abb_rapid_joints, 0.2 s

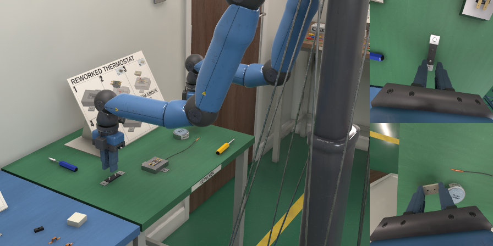R joints -2 8 84 0 -92 -23, 485 -199 50, 0 0 -100, -43 90 0, 34. L joints 8 12 79 0 -91 82, 506 275 53, 0 0 -100, -100 0 0, 22. Torso joints 841. Base. Camera -571 1480 916, 50 -76 -41, -84 -55 1
T_ROB_R: MoveAbsJ [-2.4,8.0,83.8,0.0,-91.7,-22.8], vmax, fine, tool0;
T_ROB_R: g_MoveTo 33.9;
T_ROB_L: MoveAbsJ [8.0,12.0,78.9,0.0,-90.8,82.3], vmax, fine, tool0;
T_ROB_L: g_MoveTo 21.6;
Set_torso [841.0];
Set_base [0.0,0.0,0.0];

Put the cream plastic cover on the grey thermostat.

T_ROB_R: MoveAbsJ [-9.3,7.9,85.2,0.2,-93.3,-12.2], vmax, fine, tool0;
T_ROB_R: g_MoveTo 0.5;
Set_base [0.1,0.0,0.0];
